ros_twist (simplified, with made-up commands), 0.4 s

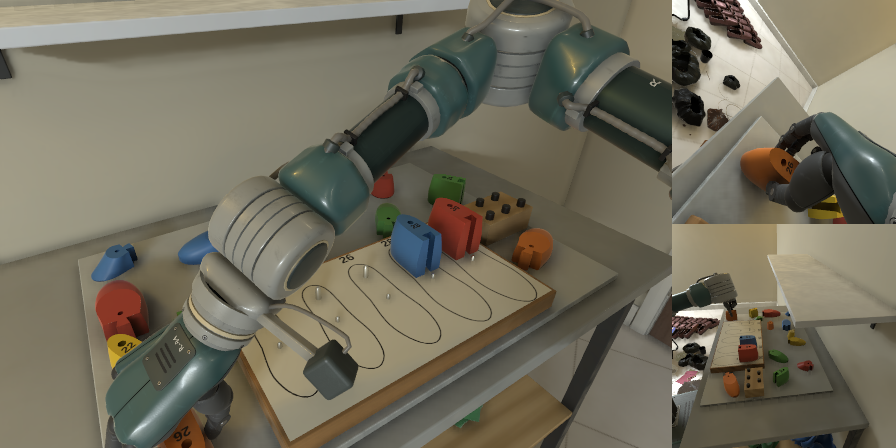R 414 191 859, 18 -1 -98, 6 100 0, 34, tips 15 19 124, 24 68 126, 6 68 126, -10 40 66, -22 39 59. Base. Camera 167 221 1226, 63 -56 -54, -67 -74 -1

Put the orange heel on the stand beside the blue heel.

twist: {linear: {x: 0.001, y: -0.005, z: 0.010}, angular: {x: -0.01, y: 0.01, z: -0.05}}
gripper: {position: 0.017}
thumb: {thumb_x: 0.006, thumb_y: 0.046, thumb_z: -0.015}
index: {index_x: -0.002, index_y: -0.026, index_z: -0.010}
middle: {middle_x: -0.002, middle_y: -0.023, middle_z: -0.010}
ring: {ring_x: 0.000, ring_y: 0.001, ring_z: -0.012}
little: {little_x: 0.001, little_y: 0.000, little_z: -0.006}
cmd_vel: {linear: {x: 0.000, y: 0.000}, angular: {z: 0.000}}
